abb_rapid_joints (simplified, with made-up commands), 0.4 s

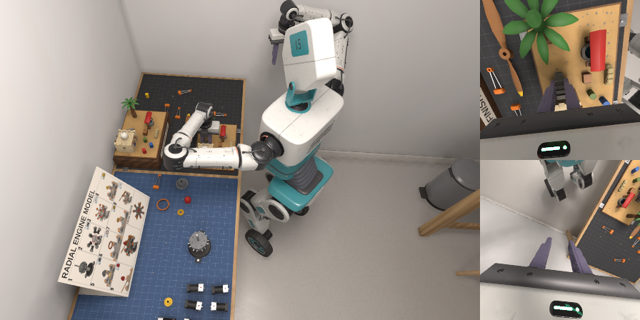R joints 131 54 -91 111 -55 110 -83, 337 -241 309, 1 1 -100, 55 83 1, 43. L joints 101 52 -110 121 -90 77 17, 382 214 31, 0 0 -100, -76 -64 0, 20. Torso joints 299. Base. Camera -298 782 1314, 33 -41 -85, -73 -68 4
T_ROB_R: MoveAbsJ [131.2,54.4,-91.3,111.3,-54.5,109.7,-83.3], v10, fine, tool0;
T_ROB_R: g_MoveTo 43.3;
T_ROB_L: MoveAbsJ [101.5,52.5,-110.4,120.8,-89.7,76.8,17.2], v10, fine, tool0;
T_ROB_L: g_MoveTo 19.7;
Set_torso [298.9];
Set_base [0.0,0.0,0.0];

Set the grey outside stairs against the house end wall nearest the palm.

T_ROB_R: MoveAbsJ [131.3,54.3,-91.3,111.0,-54.4,109.9,-83.4], v10, fine, tool0;
T_ROB_L: MoveAbsJ [101.6,52.7,-110.2,121.4,-89.9,77.0,17.6], v10, fine, tool0;
T_ROB_L: g_MoveTo 11.6;
Set_torso [297.5];
Set_base [0.1,0.0,0.0];
